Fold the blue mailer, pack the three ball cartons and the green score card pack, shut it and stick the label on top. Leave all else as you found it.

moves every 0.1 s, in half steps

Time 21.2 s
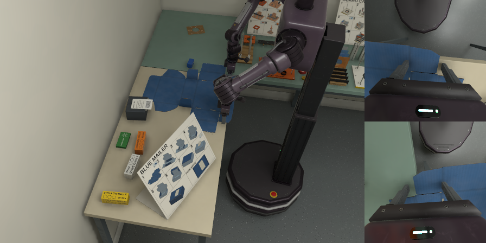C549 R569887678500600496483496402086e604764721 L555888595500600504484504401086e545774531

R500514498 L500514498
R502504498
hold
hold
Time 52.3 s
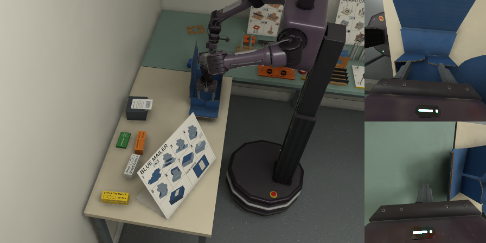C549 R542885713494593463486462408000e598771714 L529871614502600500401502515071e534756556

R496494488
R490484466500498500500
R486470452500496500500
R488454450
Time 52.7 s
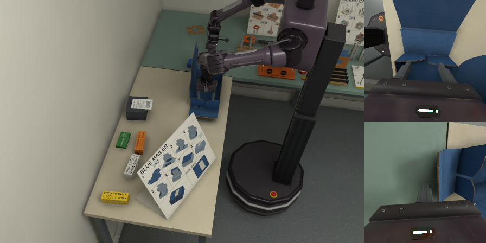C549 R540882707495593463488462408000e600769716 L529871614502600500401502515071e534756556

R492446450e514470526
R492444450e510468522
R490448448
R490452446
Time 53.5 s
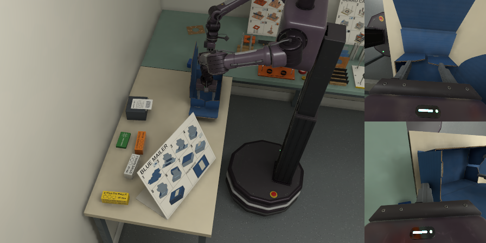C549 R536862684494593463488463408000e603760723 L529871614502600500401502515071e534756556

R482492458502500516540
R490496480500500508540
R496500494500500502540
R498500498500500500540
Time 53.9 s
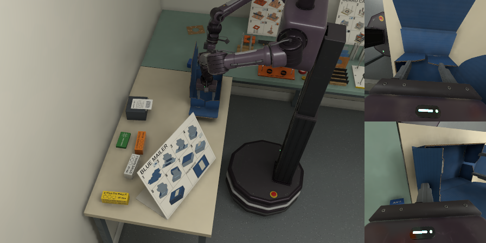C549 R534861679487592464491463408001e605761723 L529871614502600500401502515071e534756556

R498500498500500500540
R500500498500500500540
R500500498500500500534
hold
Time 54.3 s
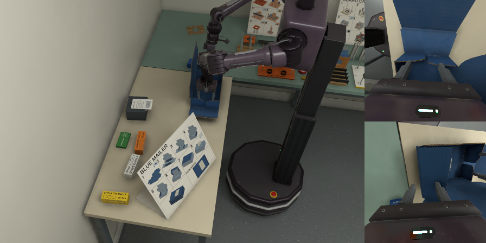C549 R533861679487592464491463408059e605761723 L529871614502600500401502515071e534756556

hold
hold
R498506486504500502500
R496518466510502506500
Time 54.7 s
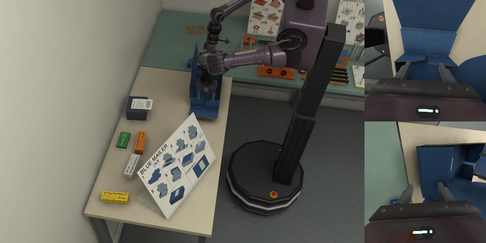C549 R533862678486593465491464407064e605761723 L529871614502600500401502515071e534756556

R494530456514502512500
R494538462518502514500e488518486
R496544472524504514500e484518484
R498548482530506514500
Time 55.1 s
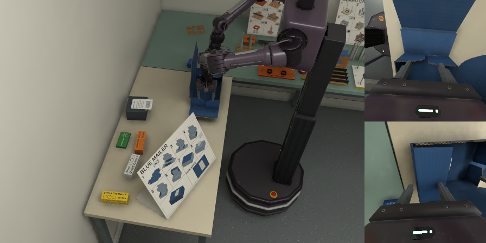C549 R532869671476595479492476403064e603765720 L529871614502600500401502515071e534756556

R500550490530506512495
R500552496526506512500
R500550504522506512484
R500544508520506510500
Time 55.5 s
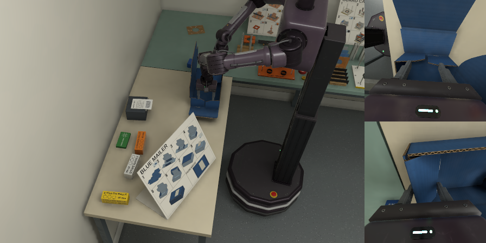C549 R532880670466594499488494401052e600772715 L529871614502600500401502515071e534756556

R500536510514504508488
R502524510
R502512512502500502486
R502504516
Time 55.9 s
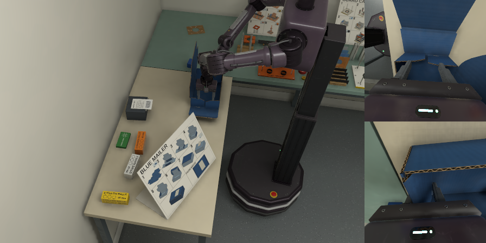C549 R532886671463593505487500401033e600775713 L529871614502600500401502515071e534756556

R502500520500500500490e500490506
R502496518500500500490
R502496516500500500490
R500496512500500500490
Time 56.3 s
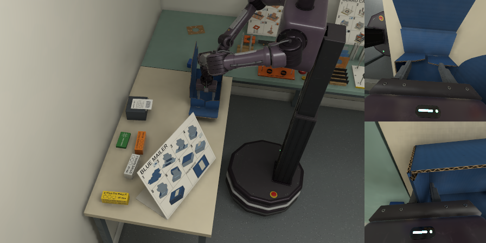C549 R533885673463593505487500401020e600774714 L529871614502600501401502515071e534756556

R500498508500500500490
R500498506502500500491
R500498504500500500493
R500498502500500500493
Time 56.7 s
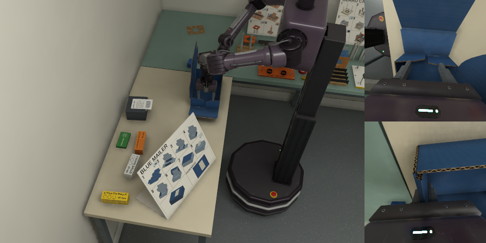C549 R533885674463593505486500401011e601773714 L529871614502600500401502515071e534756556

R500498502500500500494
R500498500500500500495
R500498500500500500495
R500498500500500500495
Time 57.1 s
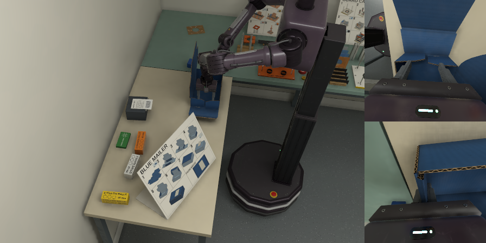C549 R533885674463593506486501401009e601774714 L529871614502600500401502515071e534756556

hold
hold
hold
hold
